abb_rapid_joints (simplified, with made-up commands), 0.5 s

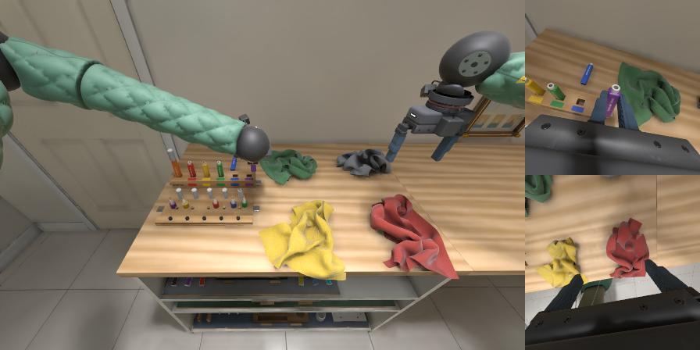R joints 104 78 -84 130 -75 103 -127, 536 -400 260, 0 0 -100, 0 -100 0, 110. L joints 112 29 -116 127 44 -79 -69, 717 12 159, 78 2 -62, 2 -100 0, 19. Torso joints 564. Base. Camera 146 -6 533, 77 -2 -64, -3 -100 0
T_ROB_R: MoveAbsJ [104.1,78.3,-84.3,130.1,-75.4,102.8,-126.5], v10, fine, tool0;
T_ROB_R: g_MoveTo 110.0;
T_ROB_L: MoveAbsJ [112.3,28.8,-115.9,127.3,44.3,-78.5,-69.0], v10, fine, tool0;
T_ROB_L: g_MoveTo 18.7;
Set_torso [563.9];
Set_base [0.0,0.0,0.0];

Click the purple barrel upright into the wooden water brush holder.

T_ROB_R: MoveAbsJ [104.1,78.4,-84.3,130.1,-75.4,102.8,-126.5], v10, fine, tool0;
T_ROB_L: MoveAbsJ [108.7,29.8,-121.8,129.7,22.6,-82.1,-63.6], v80, fine, tool0;
T_ROB_L: g_MoveTo 0.0;
